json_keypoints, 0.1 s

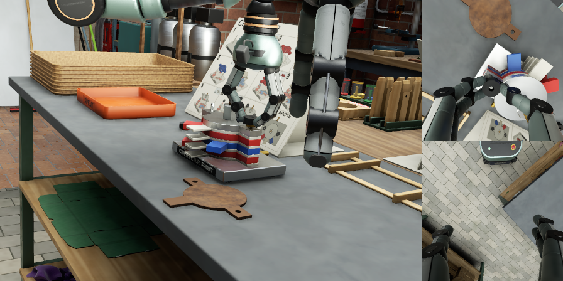R 599 -108 230, 0 0 -100, 0 100 0, 126, tips 0 -75 146, 12 74 147, -12 74 147. L 522 414 113, 0 0 -100, -94 34 0, 20, tips 0 19 145, 12 -19 146, -12 -18 146. Base. Camera 572 -517 317, -12 96 -27, 99 15 9
{"right": {"points": [599.7, -107.6, 350.3, 599.4, -180.9, 230.4, 599.5, -34.8, 230.1], "thumb": [0.0, -74.9, 145.6], "index": [11.5, 73.7, 146.7], "middle": [-11.5, 73.7, 146.7]}, "left": {"points": [521.7, 414.4, 233.1, 502.8, 421.4, 113.1, 540.5, 407.6, 113.0], "thumb": [0.0, 18.9, 144.8], "index": [11.5, -19.1, 145.7], "middle": [-11.5, -17.7, 146.1]}, "base": [0.0, 0.0, 0.000]}

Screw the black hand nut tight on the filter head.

{"right": {"points": [599.8, -108.0, 350.1, 599.4, -181.2, 230.2, 599.4, -35.1, 230.0], "index": [11.5, 73.6, 146.8], "middle": [-11.5, 73.6, 146.8]}, "left": {"points": [522.0, 414.0, 233.4, 513.4, 423.5, 113.4, 530.4, 404.5, 113.4], "thumb": [0.0, 5.9, 139.8], "index": [11.5, -9.1, 142.7], "middle": [-11.5, -7.7, 143.1]}, "base": [-0.2, 0.0, 0.000]}
